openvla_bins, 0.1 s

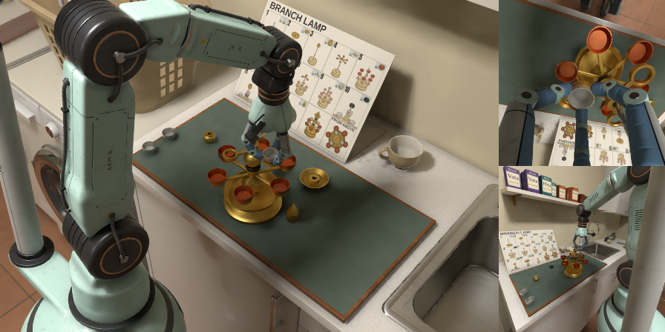R 45 -27 1197, -1 72 69, -53 -59 61, 31, tips 0 -23 145, 20 11 145, -21 12 145. Base. Camera 1014, 0 -72 -69

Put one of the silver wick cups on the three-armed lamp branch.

128 128 129 128 128 128 28 128 125 129 130 130 130 126 130 130 128 128 128
